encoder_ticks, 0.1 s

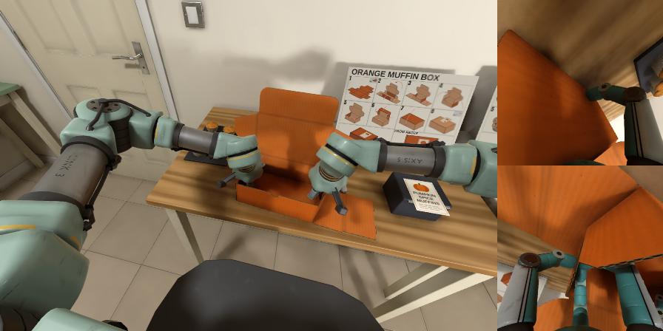R joints 91 26 -102 109 -146 96 155, 541 -97 42, 40 -5 -91, 12 99 0, 1, tips 0 -13 131, 6 2 131, -5 3 131. L joints 90 31 -106 109 -152 88 140, 563 132 17, 49 4 -87, 17 97 14, 6, tips 0 18 132, 4 -5 132, -7 -5 132. Torso joints 285. Base. Head 14 44. Camera 100 20 525, 70 17 -69, 24 -97 0
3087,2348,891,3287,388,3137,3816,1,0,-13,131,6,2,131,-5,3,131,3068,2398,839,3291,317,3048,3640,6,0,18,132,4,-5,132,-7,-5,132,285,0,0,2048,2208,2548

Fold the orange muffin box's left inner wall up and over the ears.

3067,2340,884,3273,375,3127,3822,1,0,-2,123,-9,-5,118,11,-6,117,3056,2389,826,3285,284,3055,3665,0,0,14,130,0,1,128,-2,0,129,285,0,0,2048,2208,2548
